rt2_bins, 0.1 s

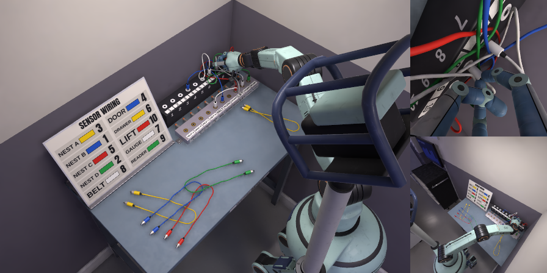R 735 -264 115, 80 14 -58, 57 11 81, 18, tips 0 28 101, 8 9 143, -8 8 143. Base. Camera -89 673 1240, 41 -43 -80, -72 -70 0

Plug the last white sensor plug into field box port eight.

0 129 128 133 128 128 128 226 128 128 128 128 128 128 128 128 128 128 128 128
